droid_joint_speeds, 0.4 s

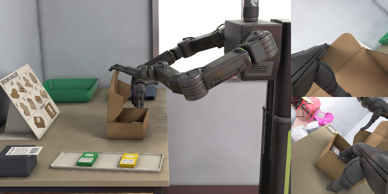R joints 62 57 -86 83 141 -45 -89, 506 -200 874, 8 33 -94, 19 92 34, 62, tips 12 2 105, 17 76 106, 2 78 105, -11 78 102, -23 77 91. L joints 65 19 -83 99 -11 -58 80, 599 -79 1022, 65 -24 -72, -67 28 -69, 81, tips 13 31 89, 17 -115 85, 3 -111 91, -10 -111 88, -27 -109 64. Torso joints 747. Base. Camera 608 1762 1425, -6 -97 -25, -100 7 -2

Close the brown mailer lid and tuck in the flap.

[0.00, 0.01, 0.00, 0.02, 0.00, 0.01, 0.00, 0.41, 0.000, 0.000, 0.000, 0.000, 0.000, 0.000, 0.002, -0.003, 0.000, 0.000, 0.000, 0.000, 0.000, 0.000, 0.000, -0.30, -0.11, -0.03, -0.39, -1.02, 0.21, 0.64, 0.00, 0.000, 0.000, 0.000, 0.000, 0.006, 0.005, 0.000, 0.000, 0.000, 0.000, 0.000, 0.000, 0.002, 0.003, 0.006, 0.002, 0.000, 0.000, 0.000]
